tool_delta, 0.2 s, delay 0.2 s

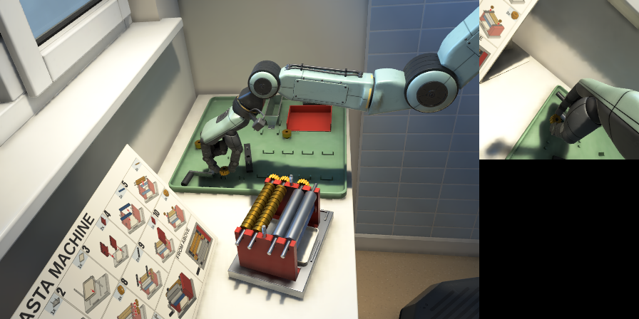R -114 660 881, 0 100 0, -99 0 12, 7, tips 20 38 148, 21 76 150, 8 52 77, -13 49 70. Base. Camera 720, -7 59 81, 99 11 0

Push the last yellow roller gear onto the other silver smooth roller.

R500500498500500500493t501517495i503482494m500502498r500502498
